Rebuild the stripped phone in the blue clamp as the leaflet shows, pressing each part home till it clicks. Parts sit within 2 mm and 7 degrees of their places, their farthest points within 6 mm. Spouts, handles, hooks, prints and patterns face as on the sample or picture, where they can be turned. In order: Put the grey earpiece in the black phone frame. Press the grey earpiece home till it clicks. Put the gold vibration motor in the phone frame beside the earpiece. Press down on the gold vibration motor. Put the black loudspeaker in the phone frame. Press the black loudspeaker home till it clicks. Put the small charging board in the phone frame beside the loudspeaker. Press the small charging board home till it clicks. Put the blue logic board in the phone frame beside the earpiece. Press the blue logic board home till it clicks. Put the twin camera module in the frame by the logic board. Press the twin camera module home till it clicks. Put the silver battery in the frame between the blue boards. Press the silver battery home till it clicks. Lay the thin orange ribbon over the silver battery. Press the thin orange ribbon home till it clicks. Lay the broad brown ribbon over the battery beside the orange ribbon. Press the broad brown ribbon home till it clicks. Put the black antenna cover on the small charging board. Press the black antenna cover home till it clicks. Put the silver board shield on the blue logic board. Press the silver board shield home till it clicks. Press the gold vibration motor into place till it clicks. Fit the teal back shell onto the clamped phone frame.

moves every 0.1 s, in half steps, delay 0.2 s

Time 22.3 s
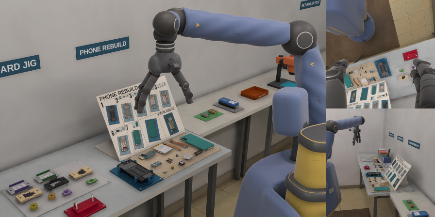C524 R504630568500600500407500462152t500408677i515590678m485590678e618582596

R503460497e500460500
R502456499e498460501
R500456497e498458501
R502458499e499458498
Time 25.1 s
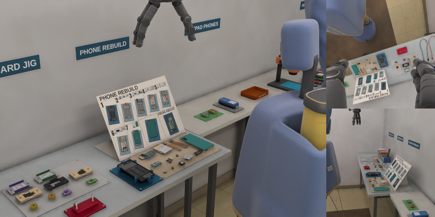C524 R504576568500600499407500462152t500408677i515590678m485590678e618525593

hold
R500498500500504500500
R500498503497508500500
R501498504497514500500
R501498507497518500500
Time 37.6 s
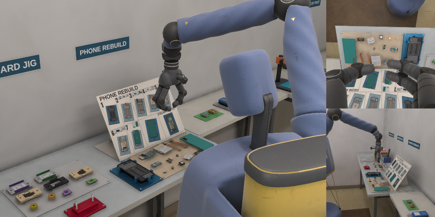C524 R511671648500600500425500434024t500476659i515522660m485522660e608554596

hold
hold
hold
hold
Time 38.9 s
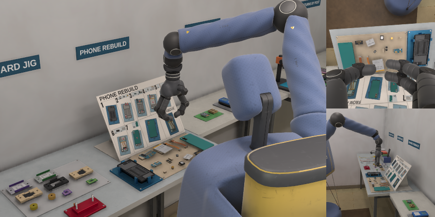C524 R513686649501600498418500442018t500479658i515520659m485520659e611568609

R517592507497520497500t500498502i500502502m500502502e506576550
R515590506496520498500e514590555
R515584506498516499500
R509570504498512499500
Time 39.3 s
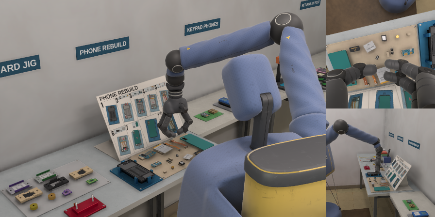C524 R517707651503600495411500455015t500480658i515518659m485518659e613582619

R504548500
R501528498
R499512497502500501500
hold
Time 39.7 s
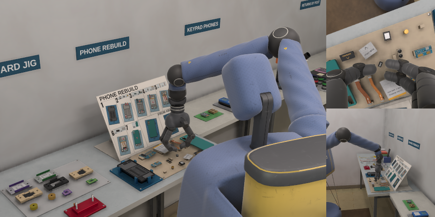C524 R520724652503600493407500464017t500480658i515519660m485519660e614595626

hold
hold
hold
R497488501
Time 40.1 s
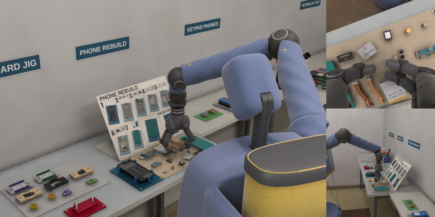C524 R520725652503600493407500464017t500480658i515519660m485519660e614596627

R494478504
R489460506e489482491
R485444509e486474486
R484436513e484472485
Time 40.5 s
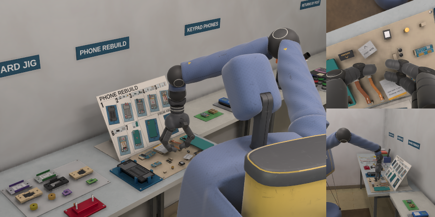C524 R519723653503600493407500464017t500480658i515519660m485519660e614595626

R487442512e483478489
R488456508e486484492
R492472503e489492495
R497486501
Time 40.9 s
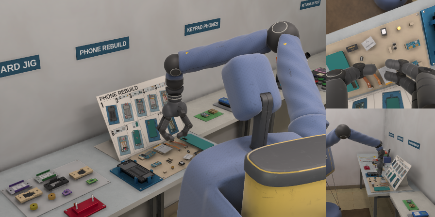C524 R516710656502600493407500464017t500480658i515519660m485519660e612588623

hold
hold
R501500498500490500500
R503500499500478500500
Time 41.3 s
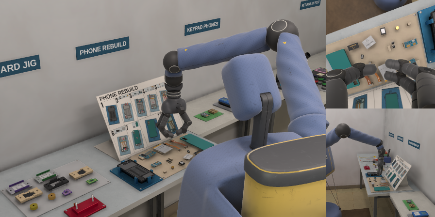C524 R515708657503600493407500464017t500480658i515519660m485519660e611587622

R504500500500470500500
R504502500500466500500
R504504500500466500500
R504502500501466498500
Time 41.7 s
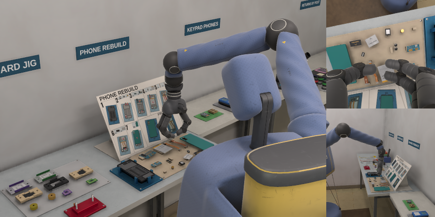C524 R516709657504600493414500448017t500480658i515519660m485519660e610586621

R504502500501464498500
R505502498500464500500e501514507
R507502499502466501500
R508504501502466501500
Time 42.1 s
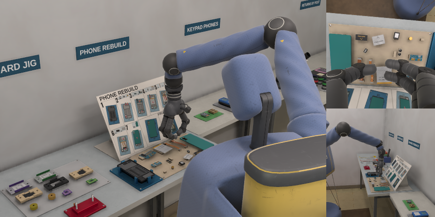C524 R517710657506600495434500425017t500480658i515519660m485519660e609585620

R504502500500464500500
R505502498501464498500
R504502500501464498500e500510506
R504502500500466500500e507522514
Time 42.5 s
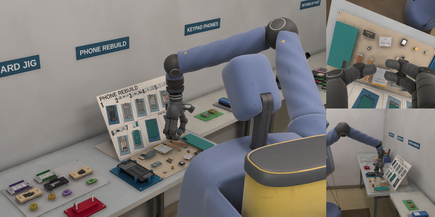C524 R519711658506600497453500412017t500480658i515519660m485519660e609584620

R506504500500466500500
R507502499500464500500
R505500498500464500500
R507502499500466500500
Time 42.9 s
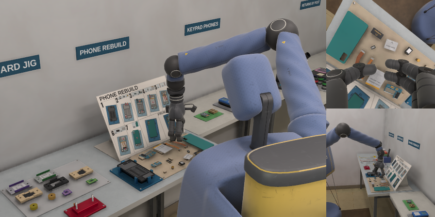C524 R521712659507600499482500402017t500480658i515519660m485519660e610585621

R506502500500466500500e506512507
R506502502500464500500e512522513
R506504500501464498500
R507502499503466499500
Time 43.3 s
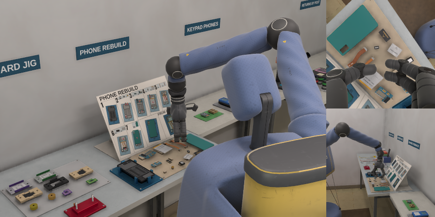C524 R522713659507600500506500400017t500480658i515519660m485519660e611585620

R505500498502466501500
R507502499500464500500
R508502501500464500500e511516509
R506502502500466500500e519528516
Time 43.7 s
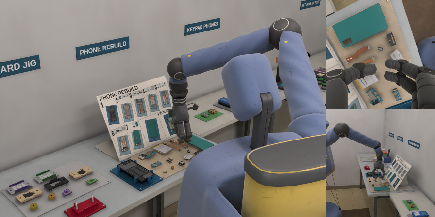C524 R524714659507600503536500407017t500480658i515519660m485519660e613585621

R506504500500466500500
R506502500500466500500
R504500500500464500500
R507500499500464500500
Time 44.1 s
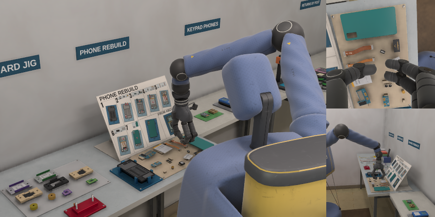C524 R525716660506600504556500417017t500480658i515519660m485519660e616587622

R508502501500466500500e514514508
R508502501502466501500e520528515
R506504500502466501500e515522510
R506502500500464500500
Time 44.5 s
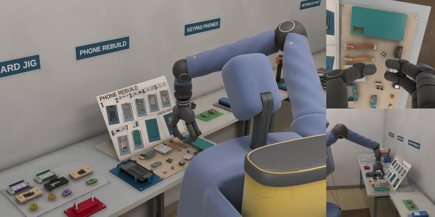C524 R527716661505600506576500436017t500480658i515519660m485519660e618587622

R506502500501464498500
R506502500501464498500e514516508
R506504500500466500500e523530514
R507506503500466500500
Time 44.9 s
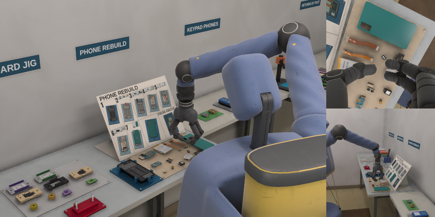C524 R528718661503600507591500459017t500480658i515519660m485519660e621589623

R508506501500464500500
R504504500500464500500
R506506500500466500500
R506506502500466500500e518522509
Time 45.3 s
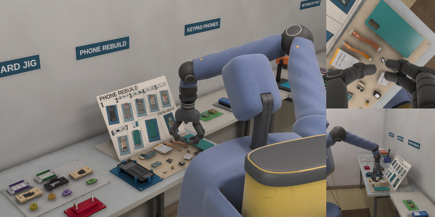C524 R530719662501600507599500485017t500480658i515519660m485519660e625592624

R506508502500466500500e524536516
R507512503500464500500e521530513
R506514500502464501500
R504516500502466501500
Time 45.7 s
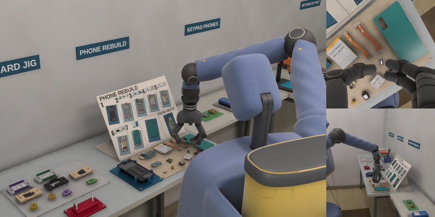C524 R532722663499600507599500511017t500480658i515519660m485519660e629595625

R504520500500476500500
R504522500500486500500
R503512499500492500500
R499500497
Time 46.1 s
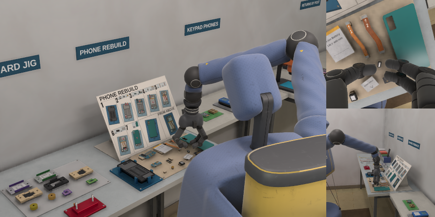C524 R533726664497600507595500533017t500480658i515519660m485519660e631597626

hold
hold
R496504500
R492510503
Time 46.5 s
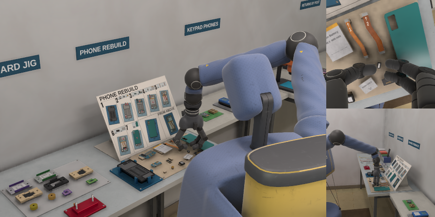C524 R533727664497600507594500535017t500480658i515519660m485519660e631598626

R493514501
R496514500
R498508499
hold
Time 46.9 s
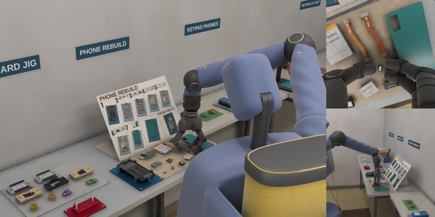C524 R532731664497600507594500535017t500480658i515519660m485519660e629600628

hold
Rt500506500i500495500m500495500
hold
Ri500495500m500495500
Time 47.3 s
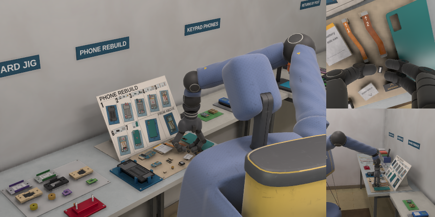C524 R532731664497600507594500535017t500480658i515519660m485519660e629600628

Rt500504500i500494500m500494500
Rt500503500i500495500m500495500
Rt500503500i500495500m500494500
Rt500499499i500499499m500499499
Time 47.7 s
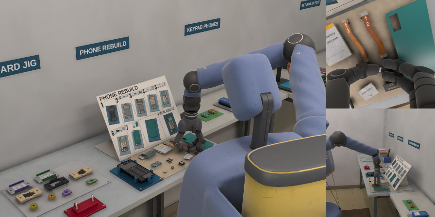C524 R532731664497600507594500535004t500486659i515512661m485512661e629600628

Rt500501498i500499499m500498498
Rt500502498m500497498
Rt500503498i500498499
Rt500503499
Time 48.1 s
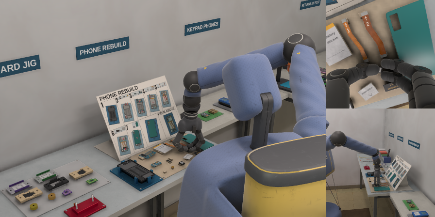C524 R532731664497600507594500535002t500486658i515510660m485511660e629600628

Rm500496498
hold
hold
R499484497
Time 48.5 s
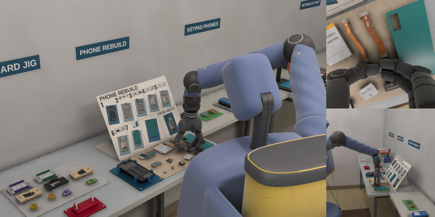C524 R532731664497600507594500535001t500487658i515508659m485512661e629600628

R497468497500502500500
R485446490500506500500
R468436478500514500500e479470489
R443452466499524502500e457480495
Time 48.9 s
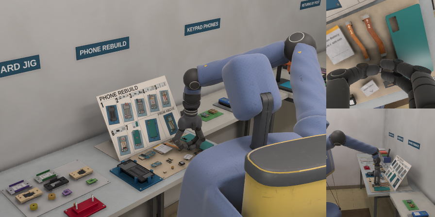C524 R531727664497600507594500534001t500487658i515508659m485512661e630599627

R424478458499532502500
R419496456499536502500
R417498453498536504500
R418498452500536504500
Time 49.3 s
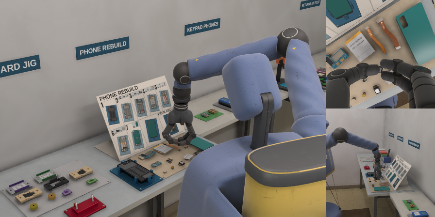C524 R518719657497600507599502515001t500487658i515508659m485512661e622594626

R416498451501536503500e428512503
R417498453501536503500e425510500
R416496453500536504500e427514498
R419498454500536504500e428514497
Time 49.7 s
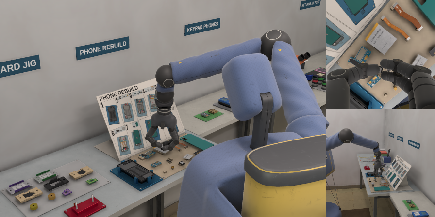C524 R500719647497600508599504487001t500487658i515508659m485512661e607597627

R418498452500534504500e424518495
R419498454501534503500e423518492
R419498454503536503500
R421502455503534503500
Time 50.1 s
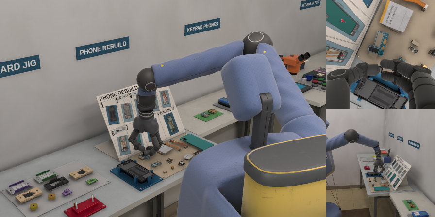C524 R480719636497600509590506457001t500487658i515508659m485512661e586600625

R427506457501530503500e422506479
R451514471501520503500e441490476
R474516483501512503500e465494486
R491510494m500495497
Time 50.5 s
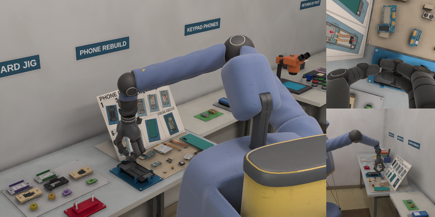C524 R466720629498599511579508440001t500487658i515508659m485512661e573601622

hold
hold
R501498498
hold
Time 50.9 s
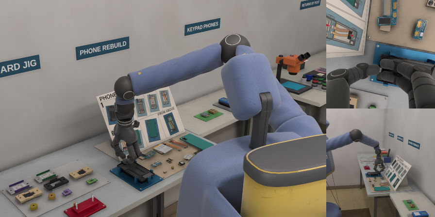C524 R464723628498599511577509437001t500487658i515508659m485512661e568600620

R502500496501498498500
R502504494
R500506494500498500500
R502504496t500502500m500496498
R501502498t500501500m500499499
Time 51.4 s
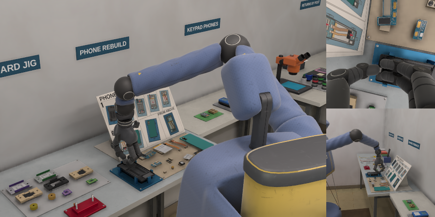C524 R464723627498599511578509438001t500487658i515508659m485512661e568600620

Rt500499500i500501500m500501500
Rt500498499i500503500m500503500
Rt500496499i500504500m500504500
Rt500496500i500507501m500505500
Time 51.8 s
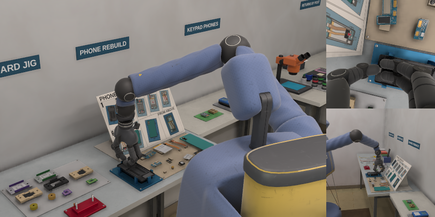C524 R464724627498599511578509438001t500486659i515508659m485512661e569601620

Ri500506501
Ri500505501
Rt500499500
Rm500500499
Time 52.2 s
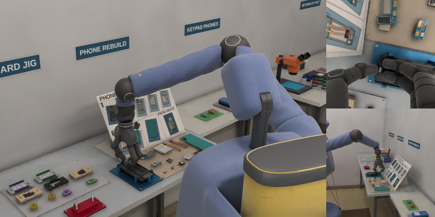C524 R464724627498599511578509438011t500482658i515515660m485517661e569601620

hold
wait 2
R497490497497500501500
R491484494494498504500
R483488493485496509500
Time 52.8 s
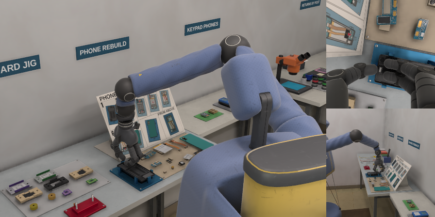C524 R464724627498599511578508438012t500482658i515517660m485517660e569601620

R475496492475494514500
R473500491474494515500
R478506491478496512500
R486510492486498507500
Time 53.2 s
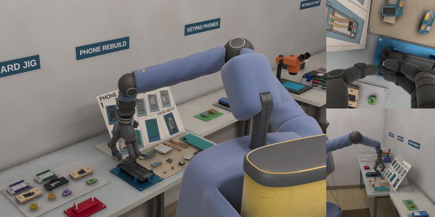C524 R460723626490599498579506440012t500482658i515517660m485517660e573604623

R495514496
R499516497
R499520497i500501501
R498524499i500502503
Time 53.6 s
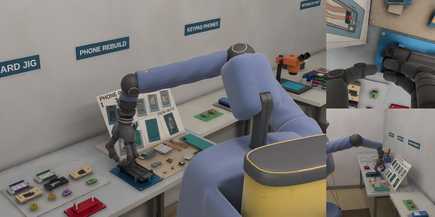C524 R458725624486598489580505440012t500482658i515516658m485517660e576610626

R497528501
R497526501i500502506
Ri500503509
Ri500504510
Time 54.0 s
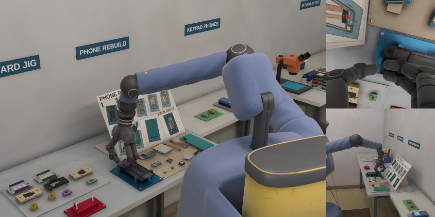C524 R458726624487599490580504440012t500482658i515515654m485517660e575611627

Ri500504511
R497522501i500504512
R496512500i500504511
R499498502i500505512
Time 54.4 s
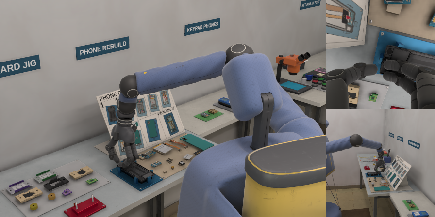C524 R458726624488599490580504440012t500482658i515515655m485517660e574611626

R513480499i500506510
R535466499502498501500i500506508
R569468500503498497500e559470504
R593482499504500495500i500499496e572474508
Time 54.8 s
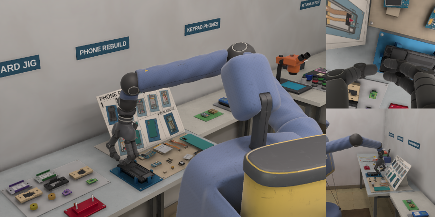C524 R460722625487599490580504440013t500482658i515518665m485517660e576609626

R605494502505500493500i500497493e576482509
R601498502506500491500i500496493e569484506
R599500501506500491500e566484503
R599498501506500491500
